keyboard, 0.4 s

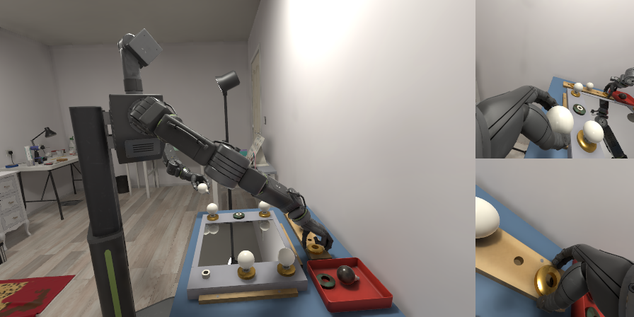R 257 473 704, 0 100 0, 99 0 -11, 59, tips 13 4 105, 20 76 105, 5 76 105, -8 34 56, -18 33 50. L -189 359 1048, 40 58 -71, -87 0 -49, 43, tips 13 -10 104, 20 -65 106, 5 -65 105, -8 -36 47, -18 -35 43. Base. Camera 506, -1 20 98, 100 4 0

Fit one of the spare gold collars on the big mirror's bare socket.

R> a1 f1 x13 thumb 0 8 -1 index 0 -6 0 middle 0 -4 0 L> x15
